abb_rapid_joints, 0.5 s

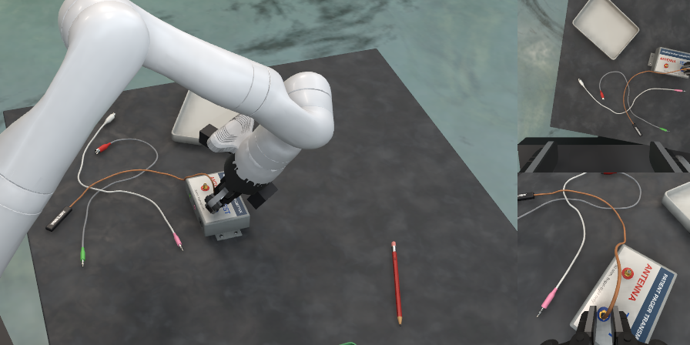R joints 3 40 14 84 -36 77 -45, 535 -229 911, -18 47 -87, 93 36 1, 15. L joints 32 27 -9 46 4 106 141, 458 39 1180, 0 0 -100, 0 -100 0, 85. Camera 37 -1129 1903, 40 63 -67, 86 -51 4
T_ROB_R: MoveAbsJ [3.5,39.8,14.2,83.9,-35.9,76.9,-45.2], vmax, fine, tool0;
T_ROB_R: g_MoveTo 14.7;
T_ROB_L: MoveAbsJ [32.1,27.3,-8.6,46.5,4.1,106.3,141.5], vmax, fine, tool0;
T_ROB_L: g_MoveTo 85.4;

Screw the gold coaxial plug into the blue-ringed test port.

T_ROB_R: MoveAbsJ [5.2,48.4,9.4,65.8,-24.0,92.0,-31.0], vmax, fine, tool0;
T_ROB_L: MoveAbsJ [32.0,27.4,-8.6,46.4,4.1,106.3,141.5], vmax, fine, tool0;
